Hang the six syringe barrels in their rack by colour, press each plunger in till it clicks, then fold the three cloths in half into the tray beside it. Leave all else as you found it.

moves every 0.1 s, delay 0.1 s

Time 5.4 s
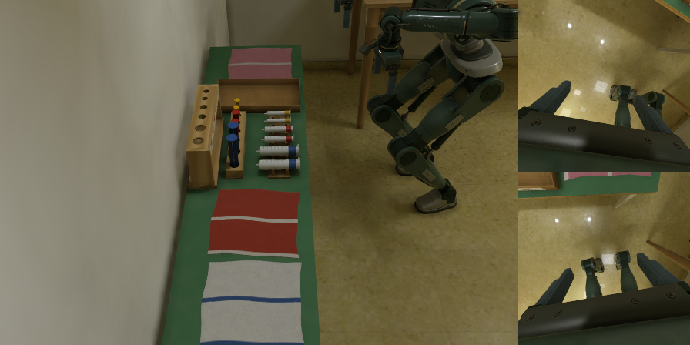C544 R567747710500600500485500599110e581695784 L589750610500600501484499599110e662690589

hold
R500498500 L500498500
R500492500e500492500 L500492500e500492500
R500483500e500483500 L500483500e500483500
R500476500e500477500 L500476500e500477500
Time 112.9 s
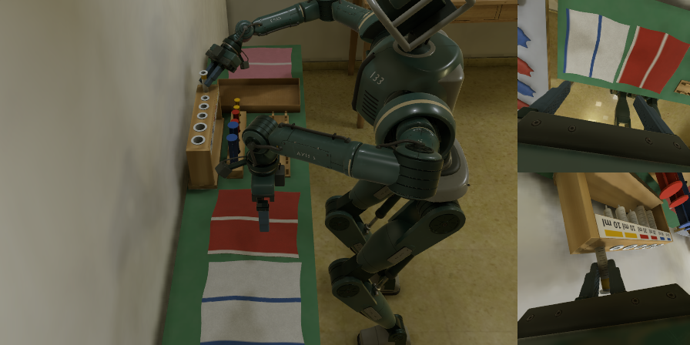C544 R446751619438550440569498427016e552713671 L494725457500600501504499600110e561665422

R500506500
R500506500
R500506500
R500506500
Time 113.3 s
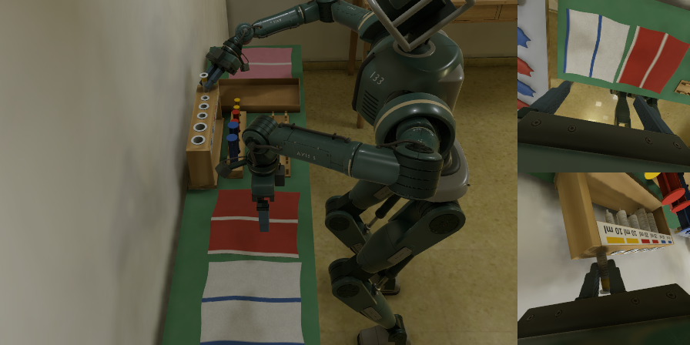C544 R446753619438550440569498427016e552714671 L494725457500600501504499600110e561665422

R500506500
R500504500
R500502500
hold
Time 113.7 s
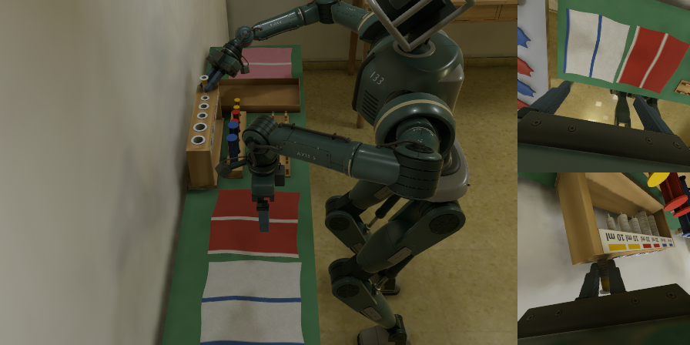C544 R446755619438550440569498427016e552715671 L494725457500600501504499600110e561665422

hold
R500500500500500500519
hold
hold
hold
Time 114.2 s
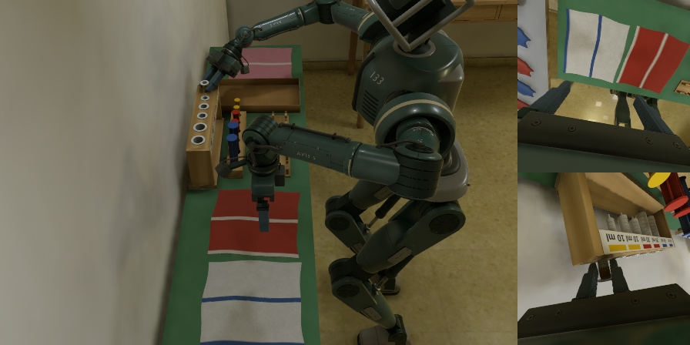C544 R446755619438550440569498427031e552715671 L494725457500600501504499600110e561665422

hold
hold
hold
hold
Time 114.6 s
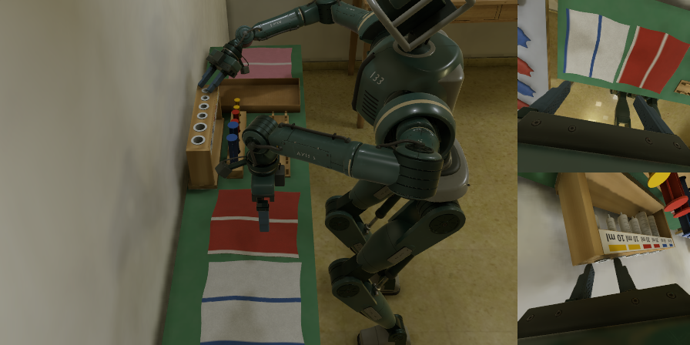C544 R446755619438550440569498427035e552715671 L494725457500600501504499600110e561665422

R503495502
R505490505
R507487506502497501500
R508487506505493502500
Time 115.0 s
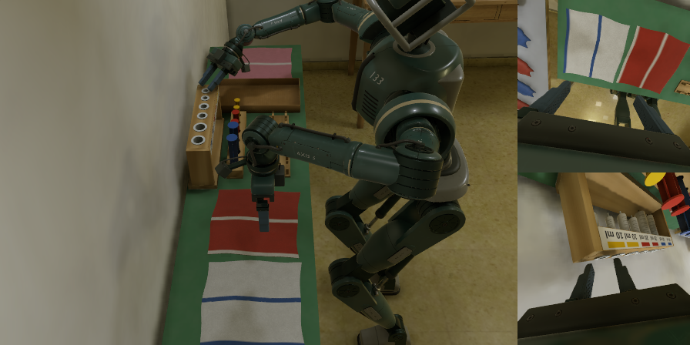C544 R447753620438550440569498427035e553714671 L494725457500600501504499600110e561665422

R508488505507490502500
R508490505509487503500
R508492503510486504500
R508493502511486504500e495494499
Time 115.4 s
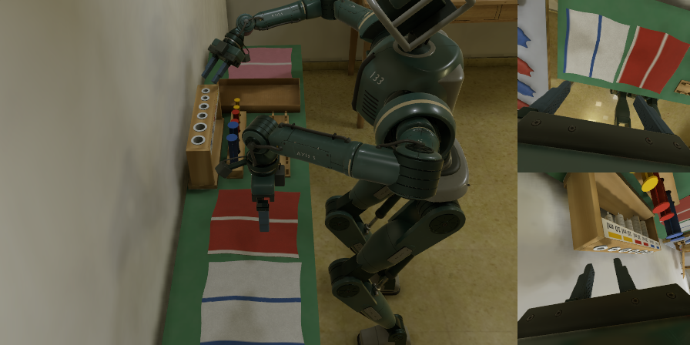C544 R451748623446555436579508440035e554712672 L494725457500600501504499600110e561665422

R507493502511486504500e495492499
R508495502511486504500
R508496502510486504500
R508495502510486504500
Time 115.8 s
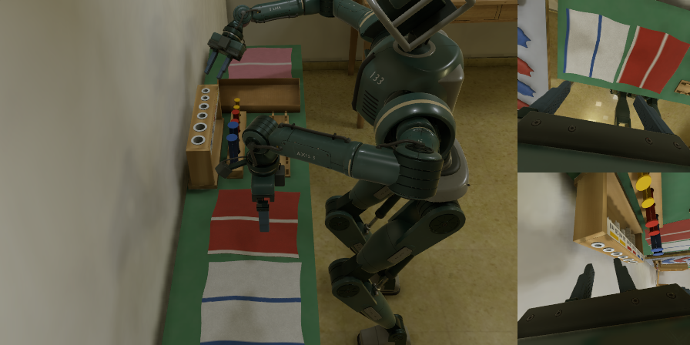C544 R453745623454561435588520457035e553710672 L494725457500600501504499600110e561665422

R508497501511485504500
R509497500511485504500
R509498500510486503500
R509499501510487503500
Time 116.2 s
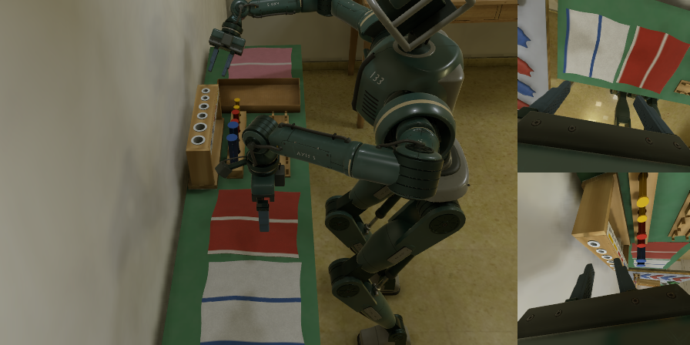C544 R457744624464568436593531481035e551708671 L494725457500600501504499600110e561665422

R508499501510486504500
R509500500511486504500
R509500499511486504500
R509501499510486504500
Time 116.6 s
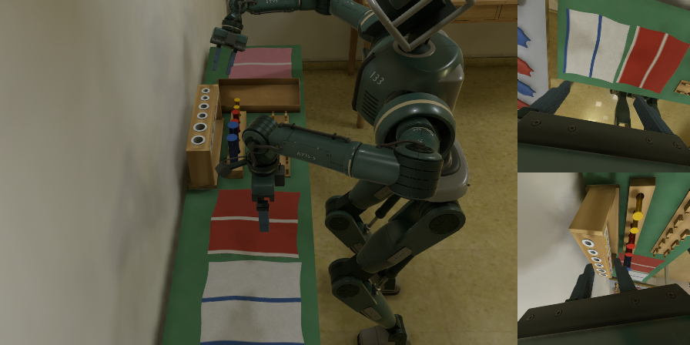C544 R461743624473576441593537505035e550707671 L494725457500600501504499600110e561665422

R509502499510486504500
R508503499511486504497
R508503499511486503500
R507503499510486503500
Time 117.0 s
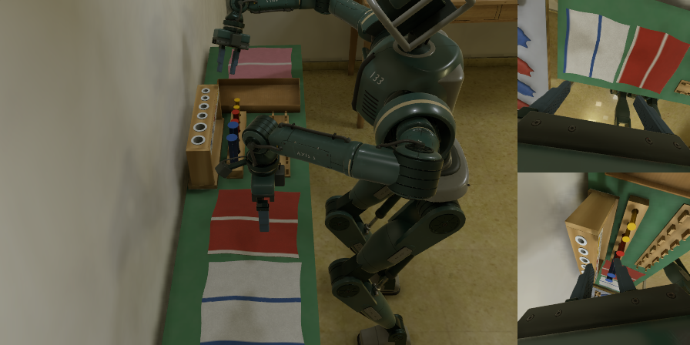C544 R464744624479583448586540530032e549706670 L494725457500600501504499600110e561665422

R507504500510486504500
R507505500511486504500
R507506500511486504500
R505507500510486504500
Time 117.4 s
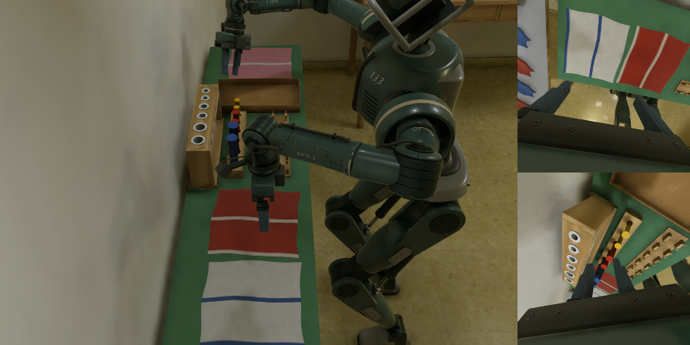C544 R467746624484589457576539553032e548705670 L494725457500600501504499600110e561665422

R505508501510485504500
R504508501511486504500e497494499
R503508501511486504500e496495498
R503508501510486504500
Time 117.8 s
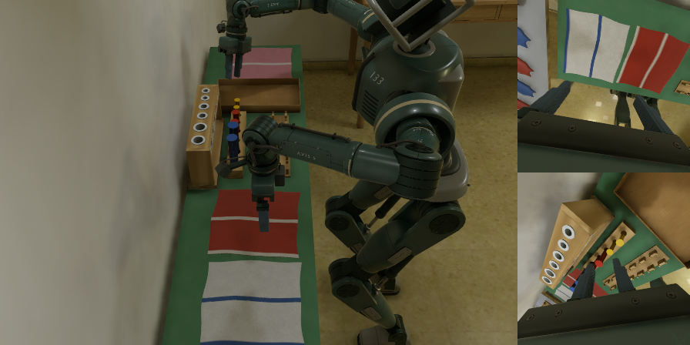C544 R470749625487594470558532575032e546704669 L494725457500600501504499600110e561665422

R503509501510486503500
R502509501511486503500
R501509501511486504500
R501510501510486504500
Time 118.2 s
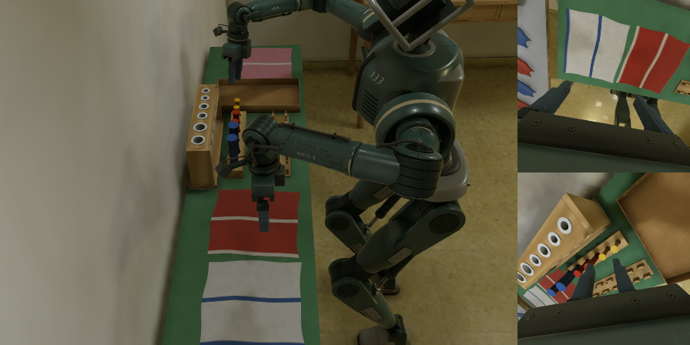C544 R471753625487597482539522589032e545704668 L494725457500600501504499600110e561665422

R501510502510486504500
R500510502510486504500
R500512502510486504500
R500514501510486504500
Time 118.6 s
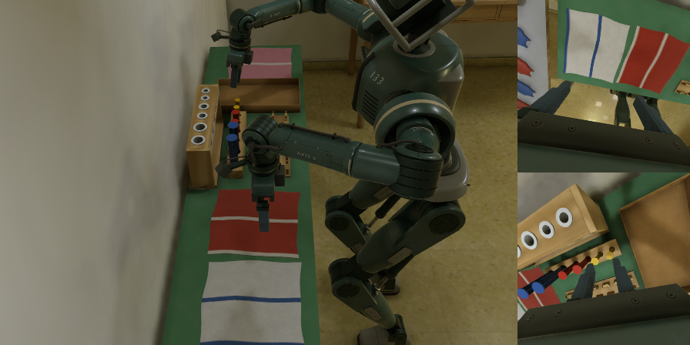C544 R471756626483598491521512597032e545704668 L494725457500600501504499600110e561665422

R499516501508489503500
R499517500506493502500
R499518501503497501500
R499515500
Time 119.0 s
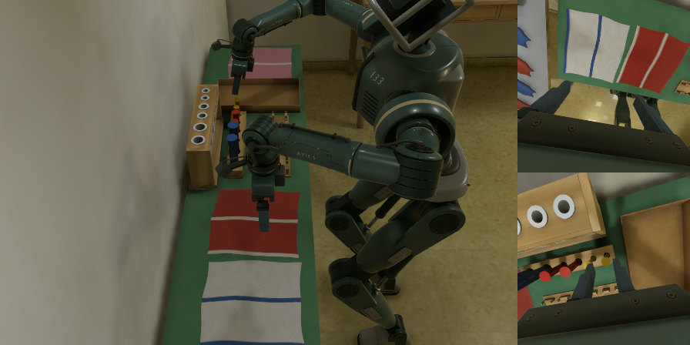C544 R471764626480598501504500600032e544707668 L494725457500600501504499600110e561665422

R499508500
R500503500500500500500
hold
hold
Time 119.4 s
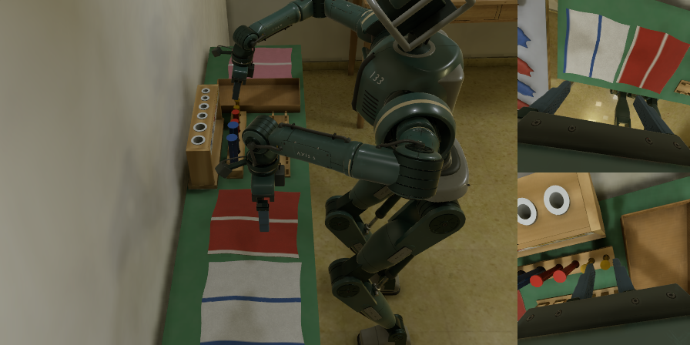C544 R470767626479598501503500600032e544707667 L494725457500600501504499600110e561665422

R500504501
R501508501
R501512500
R502513500
R501512500
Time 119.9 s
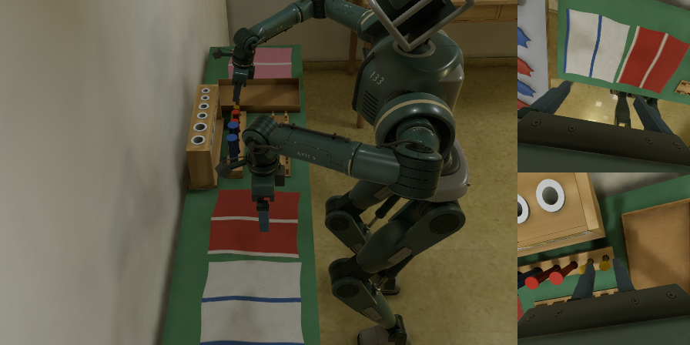C544 R471771626479598501503500600032e544709667 L494725457500600501504499600110e561665422

R501508501
R500504500
hold
hold
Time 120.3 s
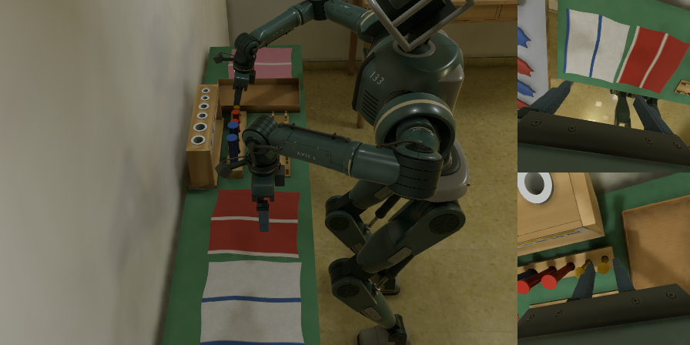C544 R471774626479598501503500600032e544710667 L494725457500600501504499600110e561665422

R500500500501500500492
hold
R500500500500500500492
R500500500500500500492
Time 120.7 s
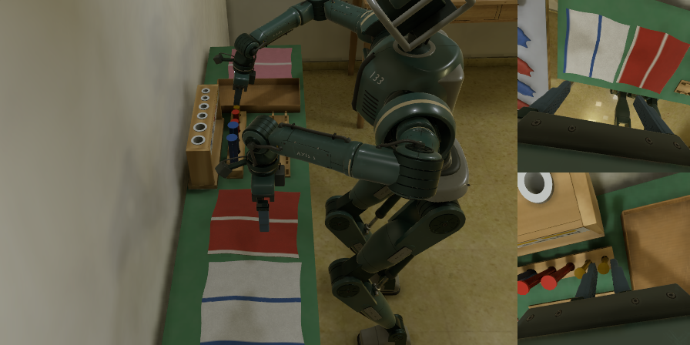C544 R471774626479598502503499600020e544710667 L494725457500600501504499600110e561665422

R500500500500500500492
hold
R500500500500500500492
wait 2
R500496500
